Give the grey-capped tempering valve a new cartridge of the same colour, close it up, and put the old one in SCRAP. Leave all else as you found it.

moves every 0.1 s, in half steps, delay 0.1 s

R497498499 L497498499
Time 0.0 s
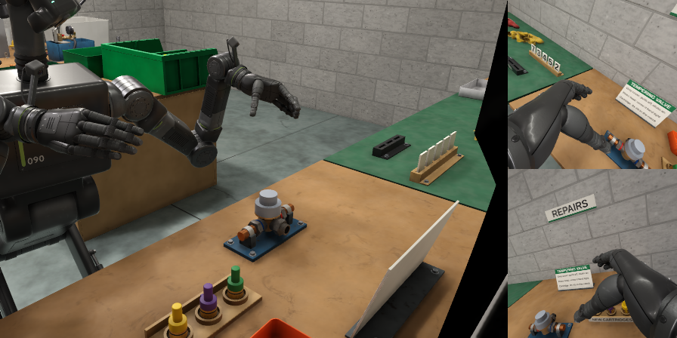C524 R444569429584544531550457425096t515488623i521606624m504606625r487607622l472604602e365620390 L513582525521552417402505478096t515512623i521394624m504394625r487393622l472396602e455631579

R497492499e507502510 L497492499
R496478502e513502527 L496478502e502486495
R496462502499500498500e510492540 L496462502499500498500e503472492
R496450502e508480540 L496450502e505460493
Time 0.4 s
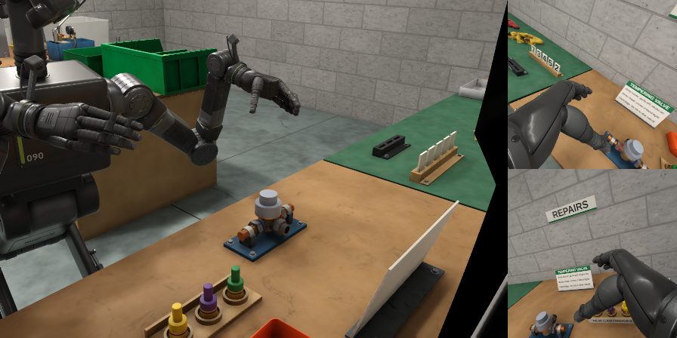C524 R444566429584544531550457425096t515488623i521606624m504606625r487607622l472604602e366620392 L512579525521552417403505478096t515512623i521394624m504394625r487393622l472396602e455630579

R496444500e514470538 L497442499e510450497
R497452499e507470534 L499450498e506454499
R499458498e500470529 L498456496e501458497
R500458496e498470528 L498458496e500460496
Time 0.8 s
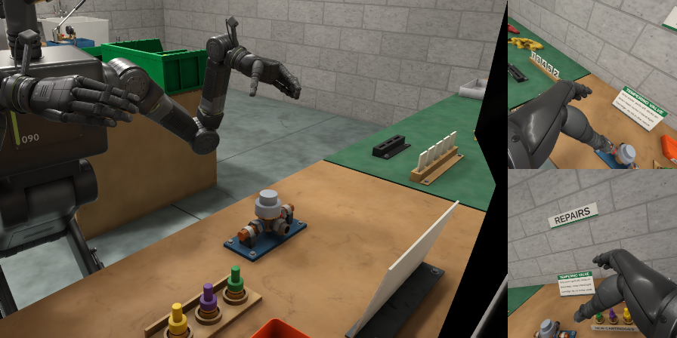C524 R444555429584544531550456425096t515488623i521606624m504606625r487607622l472604602e368615400 L512569525521552417402505478096t515512623i521394624m504394625r487393622l472396602e457620578

R500460496e498472528 L499458498e498460496
R501462497e499472529 L499460498e500462496
R501464497e499476531 L501464497e498464492
R500474496e494484534 L500474496501500502500e492472488
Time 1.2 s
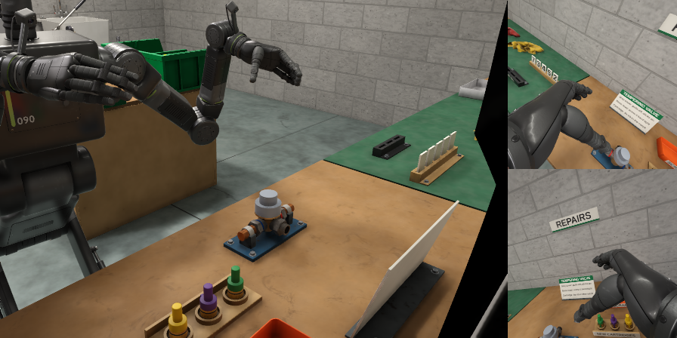C524 R444545429584544531550456425096t515488623i521606624m504606625r487607622l472604602e368607407 L512559525521552417403505478096t515512623i521394624m504394625r487393622l472396602e457609577

R500490496501500502500e498496532 L500488496e494486487
hold
hold
hold
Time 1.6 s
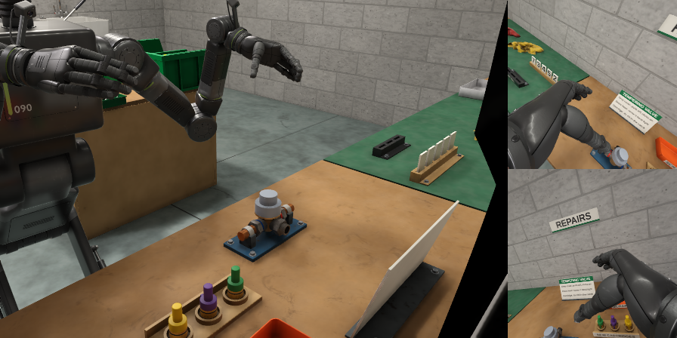C524 R444544429584545531550457425096t515488623i521606624m504606625r487607622l472604602e367607412 L512558525521552417402504478096t515512623i521394624m504394625r487393622l472396602e456608575

hold
hold
B502507507
B504520519
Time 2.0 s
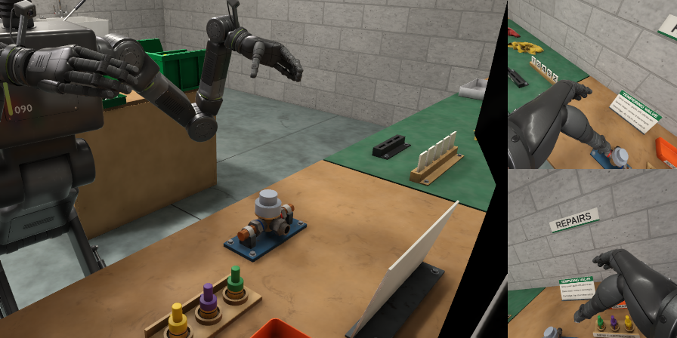C524 R445544429584544531551457425096t515488623i521606624m504606625r487607622l472604602e369607412 L512557526521552417403505478096t515512623i521394624m504394625r487393622l472396602e457608576

B506533530
B507539534
L510504506 B507536532
B505524522
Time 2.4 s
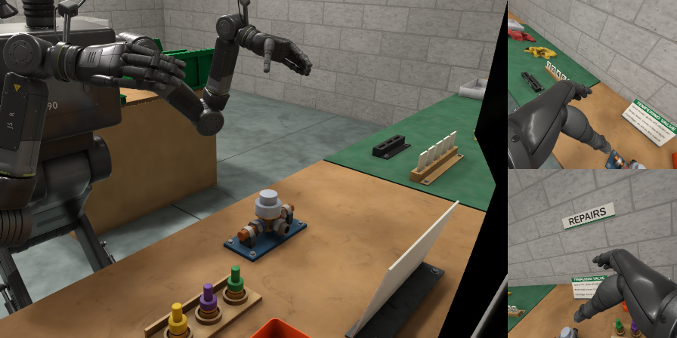C524 R463544444581545538557457430096t515488623i521606624m504606625r487607622l472604602e385607418 L522558546528552419405504470096t515512623i521394624m504394625r487393622l472396602e460608588

hold
hold
hold
hold
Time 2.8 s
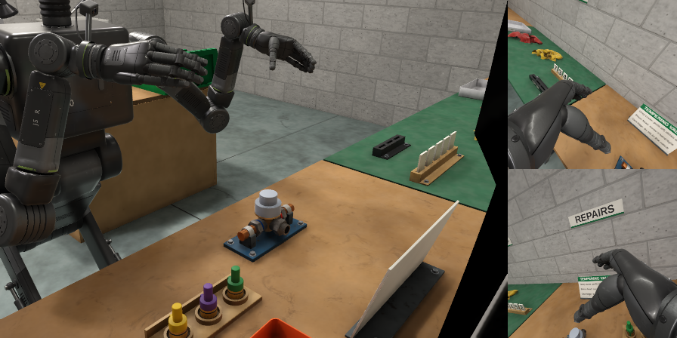C524 R466544446580544540558457431096t515488623i521606624m504606625r487607622l472604602e392607421 L523557550530552420406505468096t515512623i521394624m504394625r487393622l472396602e463607595

hold
R510500506500500500500
hold
hold
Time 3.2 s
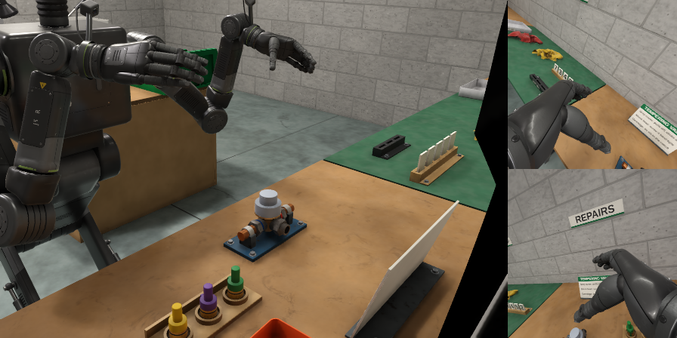C524 R468544448580544540558457431096t515488623i521606624m504606625r487607622l472604602e393607422 L525558552530552420406504467096t515512623i521394624m504394625r487393622l472396602e462608595

hold
hold
hold
hold
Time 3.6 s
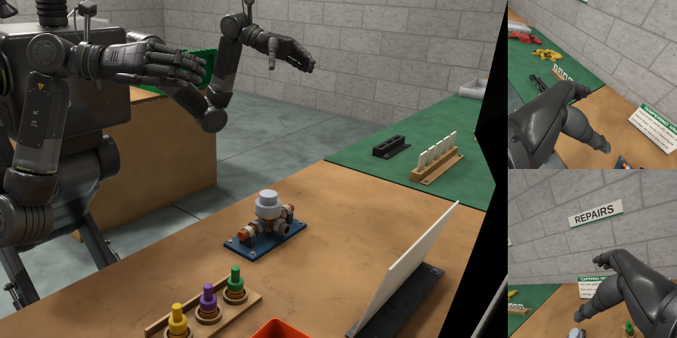C524 R467544448580544540558457431096t515488623i521606624m504606625r487607622l472604602e392607422 L524558551530552420406505467096t515512623i521394624m504394625r487393622l472396602e462608595

Li501500500r500513502l500503502
Li502500500m501500500r501546492l502524507
Lm502500500r502561468l506556494
Li502500500m502500500r502551450l507562465
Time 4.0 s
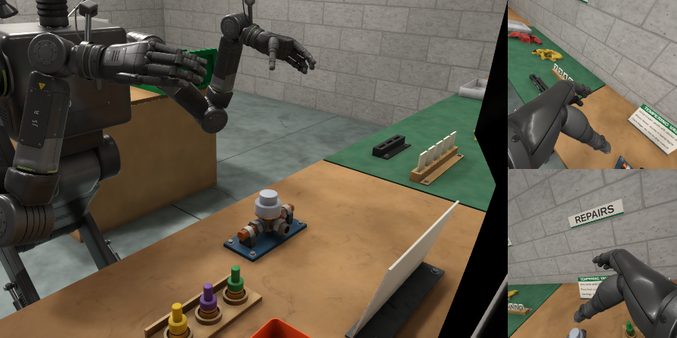C524 R467544448580544540558457431096t515488623i521606624m504606625r487607622l472604602e393607422 L524558551530552420406504467096t515512623i523395624m505394625r488437614l474422609e462608595

Lr501521455l504540454
Lr501505474l502511463
Ll501500487
Ll500498496
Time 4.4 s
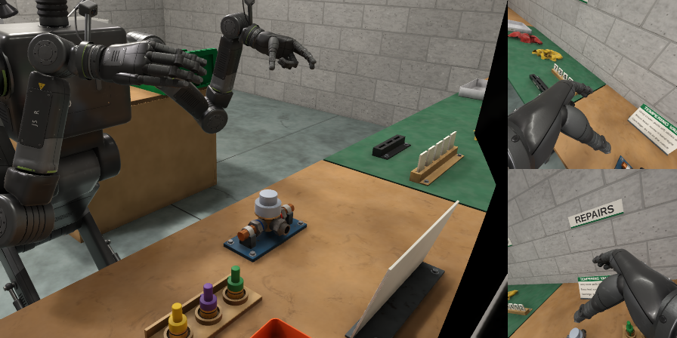C524 R467544448580544540558457431096t515488623i521606624m504606625r487607622l472604602e393607422 L524558551530552420406504467096t515512623i524395624m506394625r490459569l478462563e462608595

Rm500497500 Lr500500498l500499498
Ri498500500m500480498r500487501l500497502
Ri496500500m500453483r500460494l502476507
Ri495500500m502444459r502439468l506444494
Rm502459454r503448451l507438465
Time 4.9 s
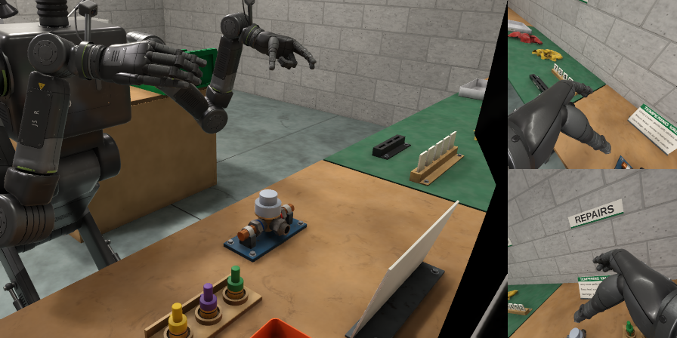C524 R467544448580544540558457431085t515488623i518605624m504572617r487579620l473590608e393607422 L524558551530552420406504467096t515512623i524395624m506394625r490460566l478461560e462608595

Ri498500500m502483466r502474452l505460454
Rr501495473l502489463
Rr500500490l500501487
Rt500501500i499499500r500500497l500502494
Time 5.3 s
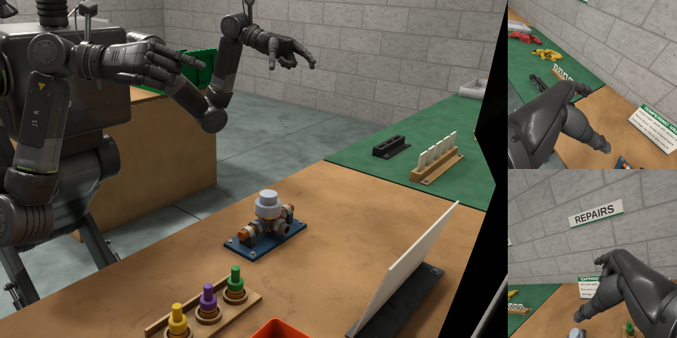C524 R467544448580544540558457431071t515488623i516605624m506543576r490540569l479537565e393607422 L524558551530552420406504467096t515512623i524395624m506394625r490460566l478461560e462608595

R499516489504506503500t500506501i499493501e485502487
R499538480508512507500t500512501i500489501e464502471
R500562471510520511500t500515501i500486501e450508469
R500576462513526514500t500513500i500487500e452522492
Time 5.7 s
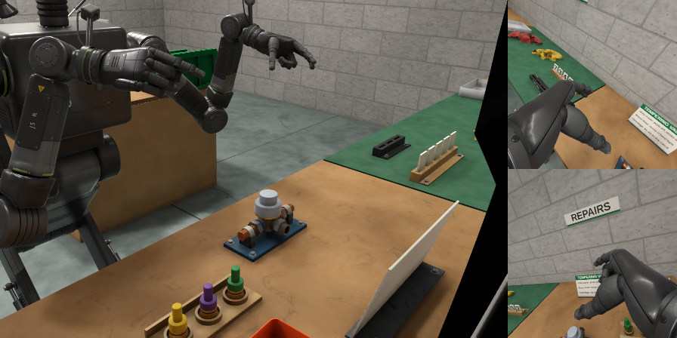C524 R467548446581545538556460428062t515494624i515598625m506543575r490540566l478539560e389607419 L524558551530552420406504467096t515512623i524395624m506394625r490460566l478461560e462608595

R503584459516528515500t500512500i500487500e462536518
R503586461516528515500t500514500i500488500e467538529
R504584463514528515500t500514500i500487500e470536530
R502584462514528515500t500512500i500489500e473530531
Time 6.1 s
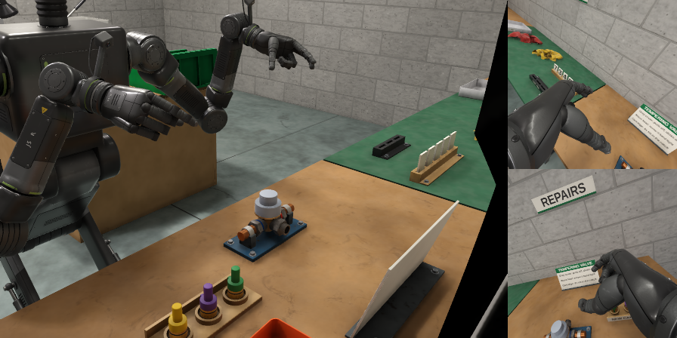C524 R468566438582550527544474414037t515510624i515582625m506543575r490540566l478539559e379614421 L524558551530552420406504467096t515512623i524395624m506394625r490460566l478461560e462608595

R503586459514528515500t500508500i500495500e474528530
R503586459514530515500t500501500i500496500e478522519
R503584461514530515500t500502500e480510505
R503582461514528515500t500505499i500492499m500500499e483506501
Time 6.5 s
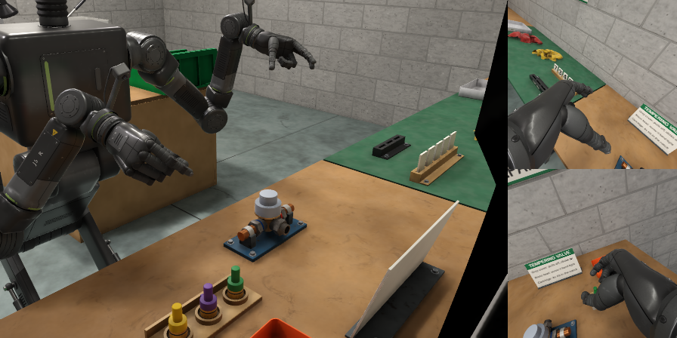C524 R468587428580558514524489404021t515521624i515572625m506543575r490540566l478539559e372620426 L524558551530552420406504467096t515512623i524395624m506394625r490460566l478461560e462608595

R503572465513524514500t500499500i499500500e491508509
R501562471512520512500t500505499i500495499e496510515
R500536482507512505500t500499500i500502500m500501501e499506512
R500514491
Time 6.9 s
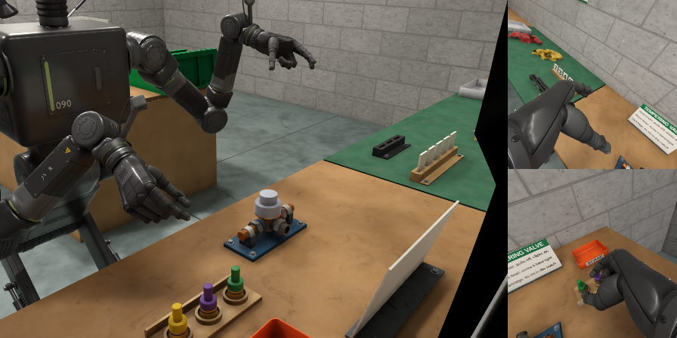C524 R469602421577564506509500400016t515524624i515568625m506543574r490540566l478539559e370622428 L524558551530552420406504467096t515512623i524395624m506394625r490460566l478461560e462608595

R498502496501502502500
R499498498
R501498497500500500500
hold
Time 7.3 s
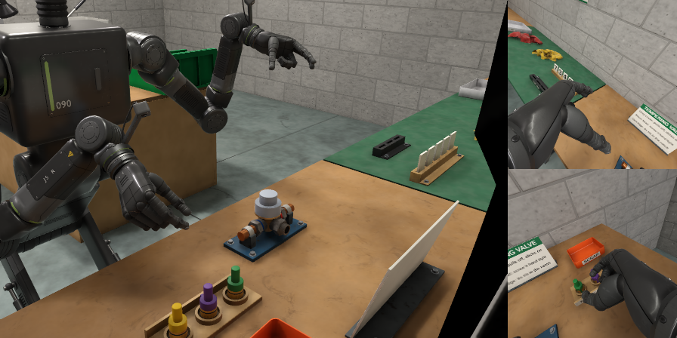C524 R469603421576565505507500400018t515523624i515570625m506544575r490540566l478539559e371622429 L524558551530552420406504467096t515512623i524395624m506394625r490460566l478461560e462608595

R499500498
L500498496
L502500490
L508504480501500502500
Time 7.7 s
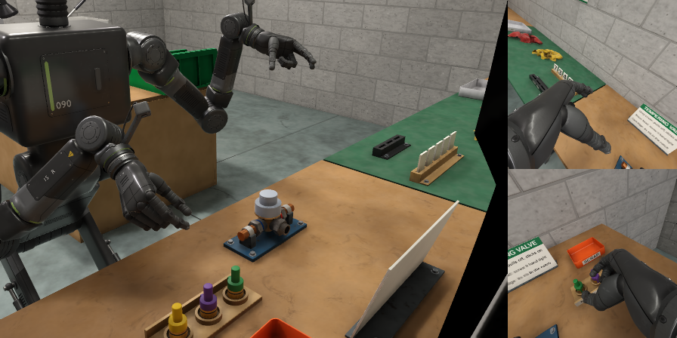C524 R469603421576564505507500400018t515523624i515570625m506544575r490540566l478539559e371622428 L524558551530552420406504467096t515512623i524395624m506394625r490460566l478461560e462608595

R499498498 L512508470
L516514459504500503500
L517518448504500503500
L519524438504500503500e506490508
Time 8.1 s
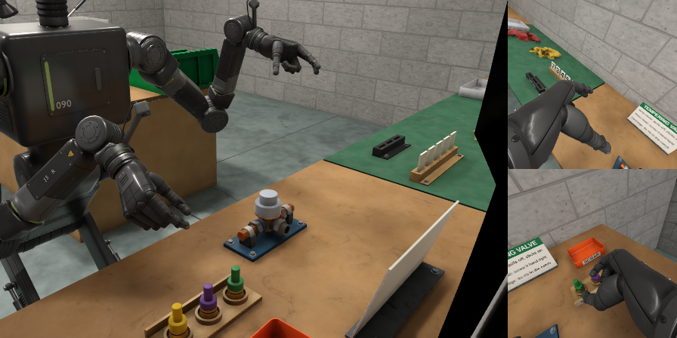C524 R469603421576564505507500400018t515523624i515570625m506544575r490540566l478539559e371622428 L528561543529554421405503468096t515512623i524395624m506394625r490460566l478461560e464607595

L517530430505502502500e506488508
L515538424505502502500e507488505
L510542418505504502500e508490503
L501552413505506502500e509490505
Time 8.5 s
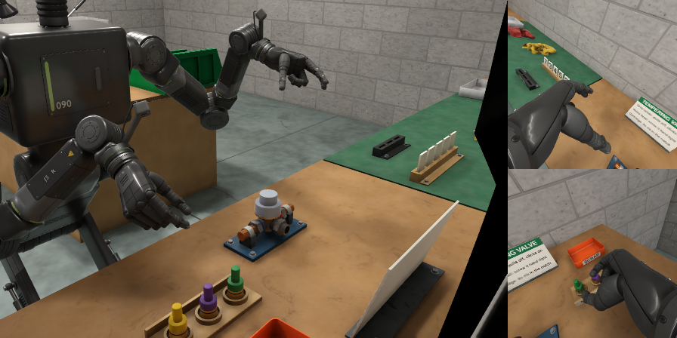C524 R469602421576564505507500400018t515523624i515570625m506544575r490540566l478539559e371622428 L531568529527557422405503469096t515512623i524395624m506394625r490460566l478461560e465605596

L492556413504506500500e508488503
L484560415504508500500e506490504
L476564418504510500500e506490504
L468568424505512502500e507490505
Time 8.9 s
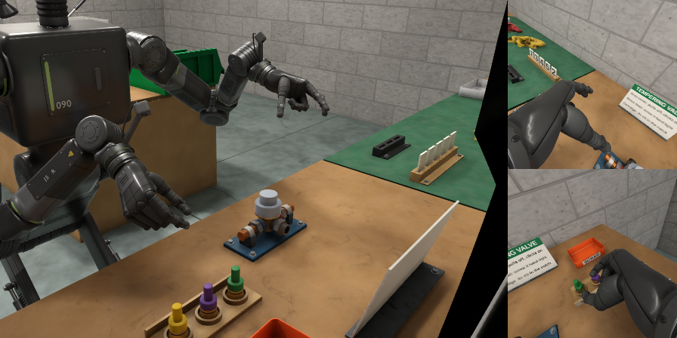C524 R469603421576564505507500400018t515523624i515570625m506544575r490540566l478539559e371622429 L528583509521561424403503475096t515512623i524395624m506394625r490460566l478461560e467602597

L460568430505512502500e505490506
L455564439503514501500e503490507
L453562447503514501500e503492507
L452558454502514504500e503492505
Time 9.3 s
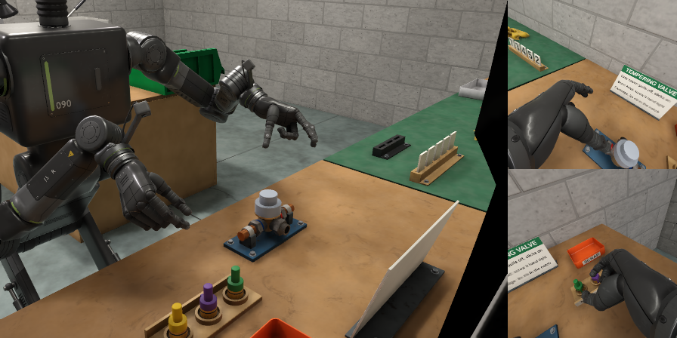C524 R469603421576564505507500400018t515523624i515570625m506544575r490540566l478539559e371622429 L520596497514563423401503484096t515512623i524395624m506394625r490460566l478461560e468600598

L454550464502512504500e503490505
L460542472502510504500e501492506
L466532481501510502500e500494504
L475522485501508502500e502494504
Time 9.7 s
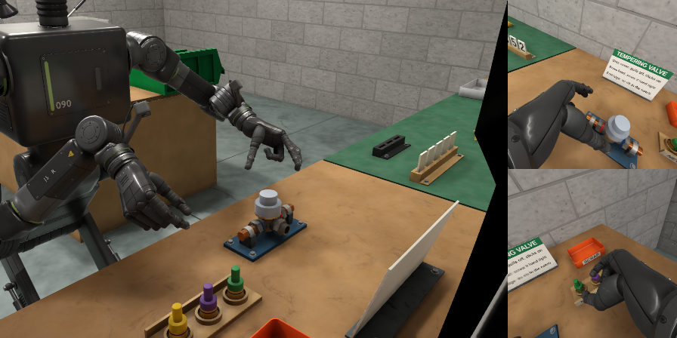C524 R469602421576564505507500400018t515523624i515570625m506544575r490540566l478539559e371622429 L510607490507564423400501492096t515512623i524395624m506394625r490460566l478461560e469599599

L485514492e504496503
L494502496
hold
hold
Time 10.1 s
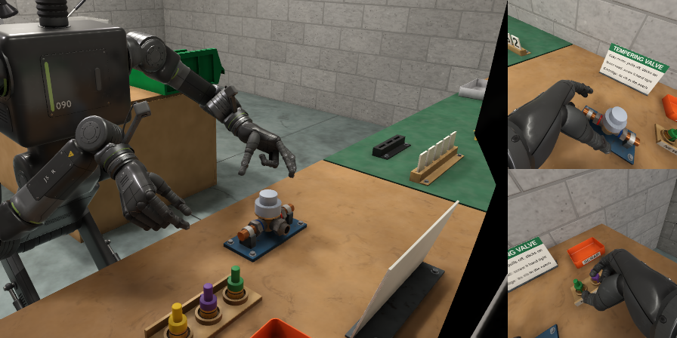C524 R469603421576564505507500400018t515523624i515570625m506544575r490540566l478539559e371622429 L508609488504564423400500495096t515512623i524395624m506394625r490460566l478461560e469599599

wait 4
L498496496
hold
L499498498
hold
L500500496t500497501i500506501m500503500
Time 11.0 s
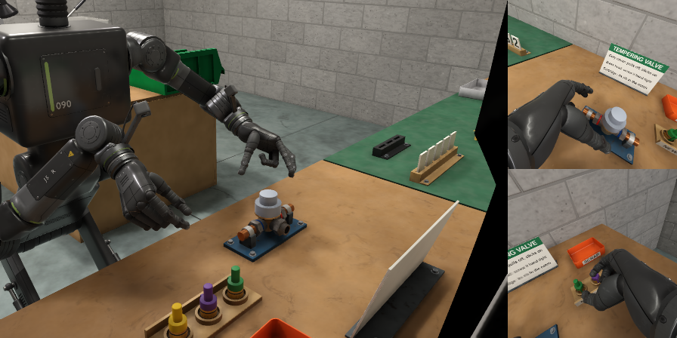C524 R469603421576564505507500400018t515523624i515570625m506544575r490540566l478539559e371622428 L508609488504564423400500495096t515512623i524395624m506394625r490460566l478461560e469599599

L500510482t500492501i500511501m500508500
L502522466t500488501i500507501m500512500
L502528457t500494500i500505500m500511500
L501528455t500495500i500504500m500505500
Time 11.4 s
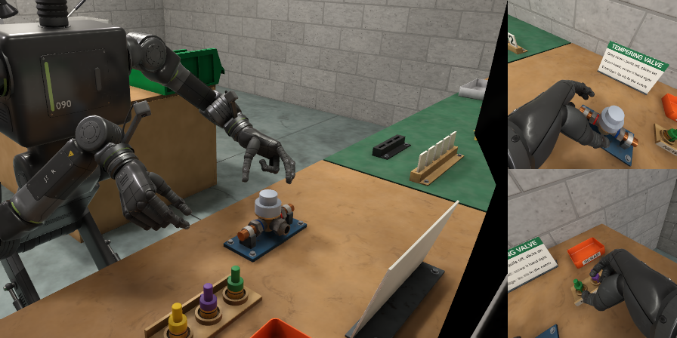C524 R469603421576564505507500400018t515523624i515570625m506544575r490540566l478539559e371622428 L508613483504564423400500495083t515502624i524404626m506405625r490460566l478461560e469605593

L502530457t500495501i500504500m500502500l501500499
L502530457t500479501i499510501m500509500r500500498l501500497
L500528458t500495500i500501500m500502500r501500500l500500499
L499524461t500487499i500506500m500507499r500500498l500500498
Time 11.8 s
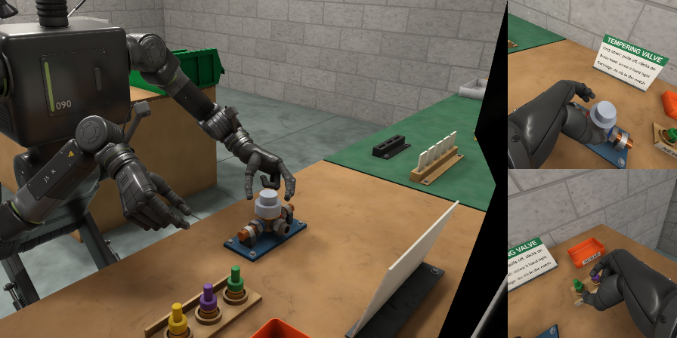C524 R469603421576564505507500400018t515523624i515570625m506544575r490540566l478539559e371622429 L508620474504564423400500495062t515489625i523412626m506412625r490460565l479461558e468612583

L500512476t500510499i500496499m500496500r500500501l500500501
Lt500509499
L500500500t500512499
Lt500505500r500500501
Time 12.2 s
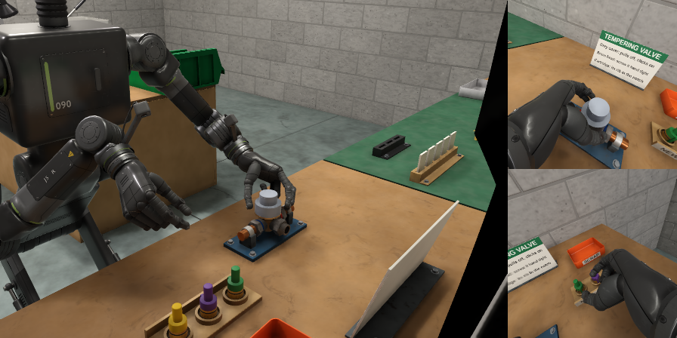C524 R469603421576564505507500400018t515523624i515570625m506544575r490540566l478539559e371622429 L509622471504564423400500495075t515498624i523409625m506408625r490460565l479461559e467614580

Lt500496500i500503500m500503500
Lt500493500i500506500m500505500
Lt500494500
Lt500494500i500505500m500505500
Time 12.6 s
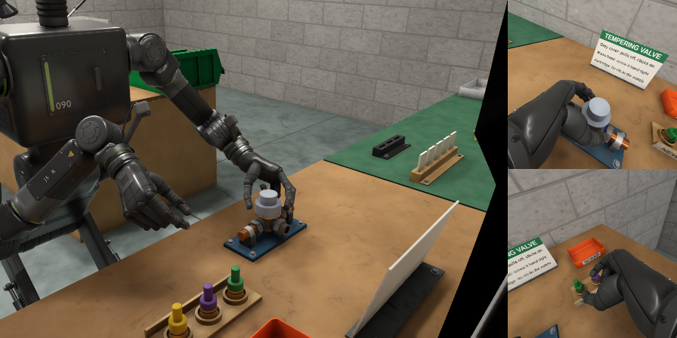C524 R469603421576564506507500400018t515523624i515570625m506544575r490540566l478539559e371622429 L509622471504564423400500495068t515495624i523412625m506412625r490460566l479461559e467614580

Lt500494500i500505500m500505500
Li500505500m500505500
Lt500495500i500505500m500505500
Lt500501500i500505500m500505500
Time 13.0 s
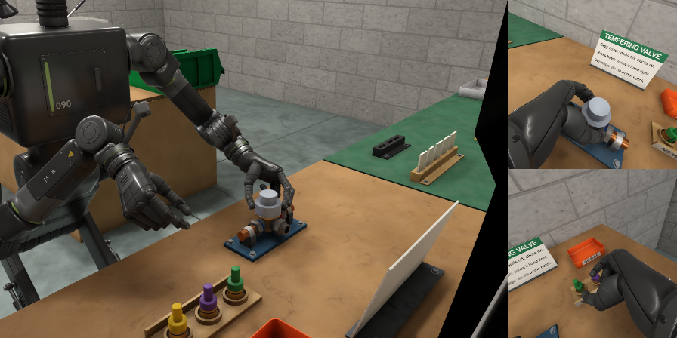C524 R469603421576564505507500400018t515523624i515570625m506544575r490540566l478539559e371622429 L509622471504564423400500494057t515491624i523419625m506419626r490460566l479461559e467614580

Lt500499500i500501500m500501500
Lt501481498i500508499m500508498r500500499l500500499
Lt503463492i499516498m500515496r500500497l501500497
Lt504452485i498523495m500522493
L499494498r500500497
L499484498t505453485i498526495m499524493r500500497l501499498e511492499
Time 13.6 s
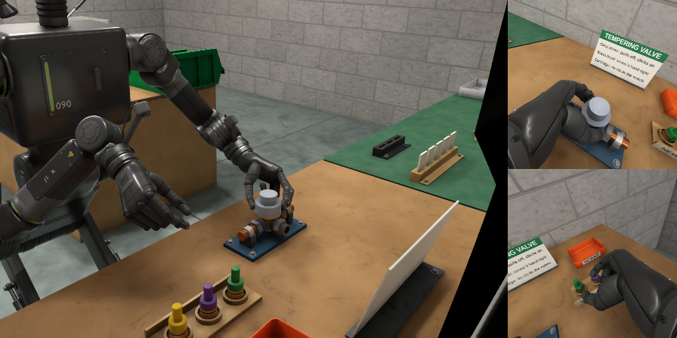C524 R469603421576564505507500400018t515523624i515570625m506544575r490540566l478539559e371622429 L508622471504564424400500495053t515487624i523420625m506419625r490460563l479461557e467614580

L500472500l501500498
L500450500t505453484r500500497l500500498
L503440505i498524495r500500497l500500498
L525446528
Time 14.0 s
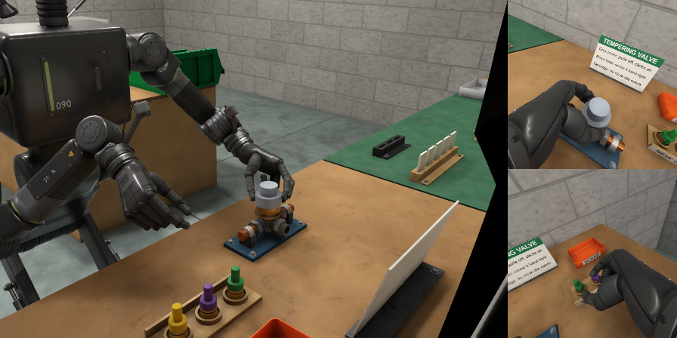C524 R469603421576564505507500400018t515523624i515570625m506544575r490540566l478539559e371622429 L509613471504564423400500495053t515488624i524420625m506420625r490460560l479461554e471611579

L548468555r500499497l500499498e519448559
L562490574e508434582
L568506583e498430588
L571512584r499499499l500499499e492428581
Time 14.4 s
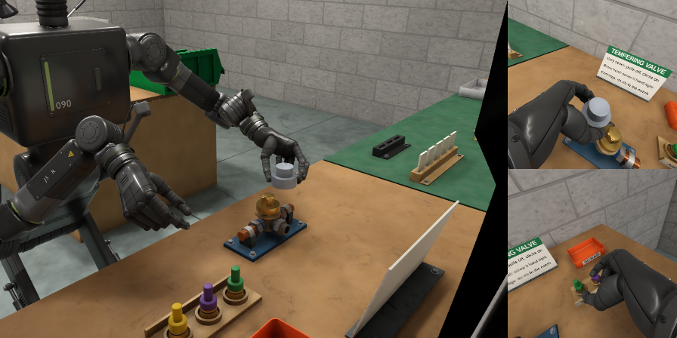C524 R469603421576564506507500400018t515523624i515570625m506544575r490540566l478539559e371622429 L521610486504564423400500495053t515488624i523420625m506420625r490459557l479460552e474599595

L567518581e491432569
L558534570
L549556556r500498499l500499499
L529574533
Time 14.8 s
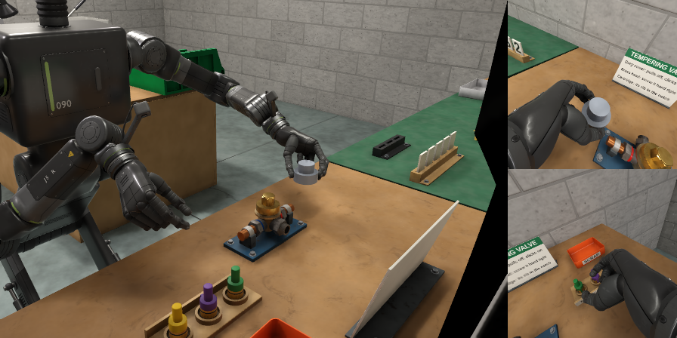C524 R469603421576564506507500400018t515523624i515570625m506544575r490540566l478539559e371622428 L535618501504564423400500495053t515488624i523420625m506420625r490458556l478459551e471588606

L511586515
L501582502
L499570498
L499548498
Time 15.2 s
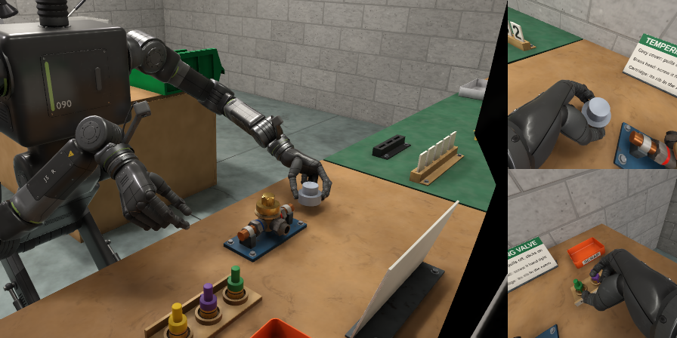C524 R469603421576564505507500400018t515523624i515570625m506544575r490540566l478539559e371622428 L536633503504564423400500495053t515488624i523420625m506420625r490457556l478458551e467595604

L499530498
L499510498
L497504499
hold
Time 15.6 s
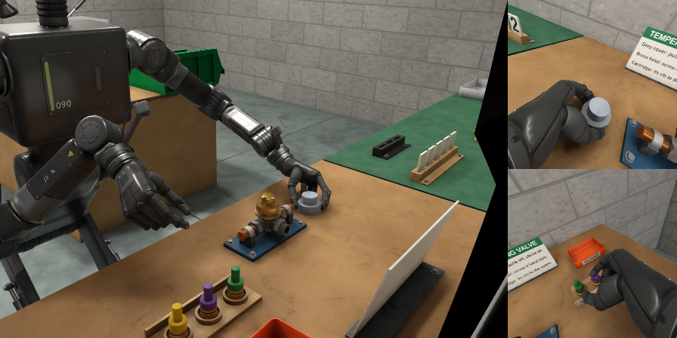C524 R469602421576564505507500400018t515523624i515570625m506544575r490540566l478539559e371622428 L536638503505564423400501495053t515488624i523420625m506420625r490457556l478458551e465600602

hold
Lt502474495i499513498m500512497
L499502498501498502500t500499500i500500501m500501500
Lt500501500i500499500m500499500e502498499
L499502498t500501500i500498500m499498500
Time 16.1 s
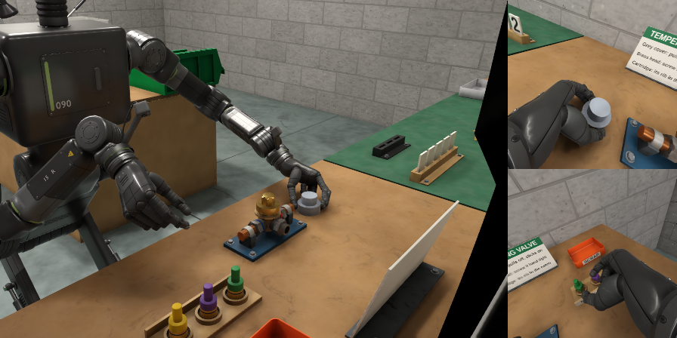C524 R469602421576564505507500400018t515523624i515570625m506544575r490540566l478539559e371622429 L536638503505564423400501494056t515491624i524420626m507420625r490457556l478458551e464600602

L499502498501498502500t500500499i500498500m499497501
L498498501t500501500i500497500m499496501
L497472504t500507500i500492500m499489501r500501504l500502503
L498444505504506498500t501506500i500494500m499488500l500501503
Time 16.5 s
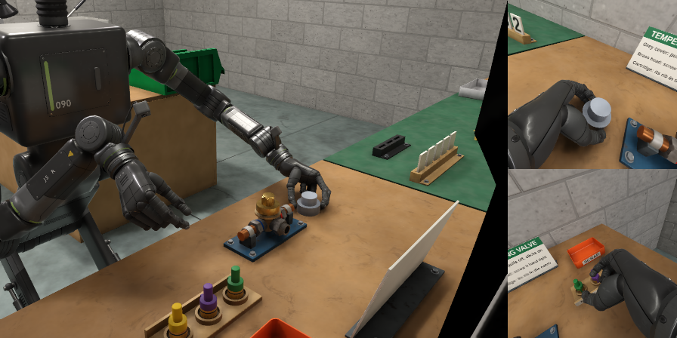C524 R469603421576564505507500400018t515523624i515570625m506544575r490540566l478539559e371622429 L536638503505564424400500493060t514492624i524417626m506417625r490457556l478458551e464600602

L494418496518522491500t501502500i500497500m500494500r500502507l501502506
L487414486537540485500t500498500i500501500m501501500l501500504
L484422476548552479500t500497500m501505500r500500503l500500503
L481436474554556479500r500500502l500500502e559416481
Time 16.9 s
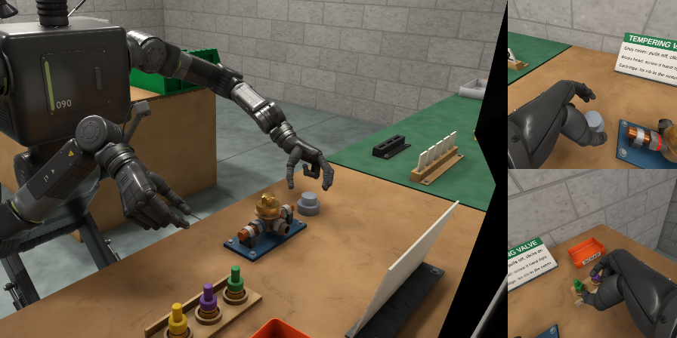C524 R469602421576564505507500400018t515523624i515570625m506544575r490540566l478539559e371622429 L534622502497577436401508514069t515495624i524413626m506410626r490459563l479460556e474582606

L479442470555562476500r500500502e542476467
L474442464556572473500t500499500
L469448459551580473500r500500502l500500501
L467454454543590473500r500501501
